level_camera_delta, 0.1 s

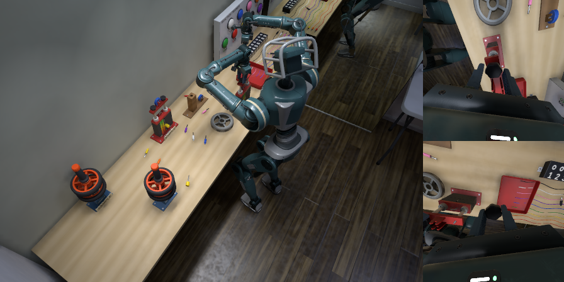R 201 1189 1600, -1 100 -1, 17 1 98, 33. L 172 1239 1367, 0 100 1, -54 -1 84, 41. Base. Camera 1521, -1 81 59, 100 1 0

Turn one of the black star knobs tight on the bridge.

R500500500500500500468 L500499500500448499500 B500500500
